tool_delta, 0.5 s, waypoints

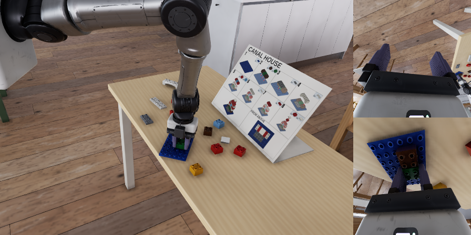R 45 612 747, 0 100 0, 96 0 -27, 30. L -706 340 1242, 7 100 7, 100 -7 0, 94. Base. Camera 640, 3 56 83, 100 -5 0

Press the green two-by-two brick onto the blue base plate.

R500500505500500500470 L500499500 B500500500
